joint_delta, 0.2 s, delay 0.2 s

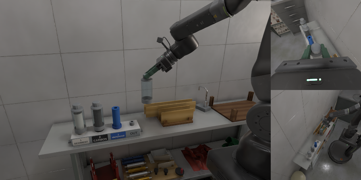R joints -28 13 99 55 41 102, 438 293 303, 25 73 -63, 95 -32 0, 34. Torso joints 463. Base. Camera -279 491 500, 92 -18 -34, -20 -98 -3

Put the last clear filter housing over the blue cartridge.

R407575393482531522491 B500500500
